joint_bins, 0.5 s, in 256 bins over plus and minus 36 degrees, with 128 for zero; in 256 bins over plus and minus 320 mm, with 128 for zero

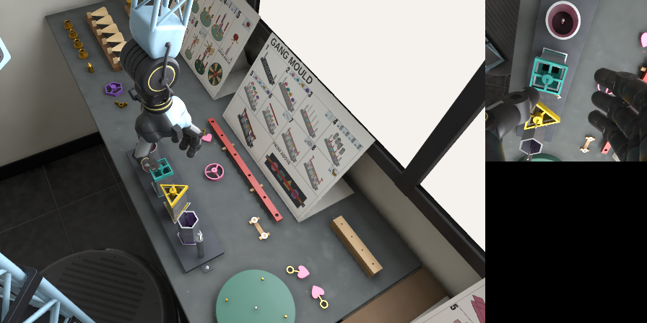R joints 43 66 -1 134 -5 -21 -5, 324 -256 156, 3 -1 -100, 84 -55 3, 64, tips 0 -45 176, 30 42 178, 0 42 178, -30 42 178. Torso joints 875. Camera -172 -514 905, 57 9 -82, 23 -97 6

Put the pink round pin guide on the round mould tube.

118 127 112 98 36 155 46 109 128 129 128 128 128 128 128 128 128 128 128 128 128
